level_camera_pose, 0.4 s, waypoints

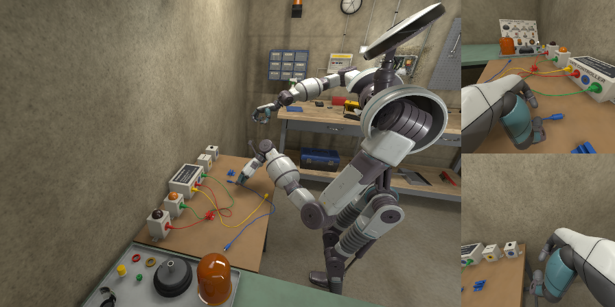R 182 587 1476, -37 77 -52, -81 1 59, 12, tips 24 36 133, 26 81 135, 9 54 93. L 37 777 1071, -50 85 17, 31 0 95, 11, tips 24 -36 133, 26 -81 135, 8 -54 93. Base. Camera 803, 0 49 87, 100 1 0
R545647619463577448419501559012t500500500i500500500m500500500 L509694518450585517531500595011t500500500i500500500m500500500 B500500500

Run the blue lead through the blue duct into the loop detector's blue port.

R545647619463576447419501559012 L499698523450585516530500595011i499499500
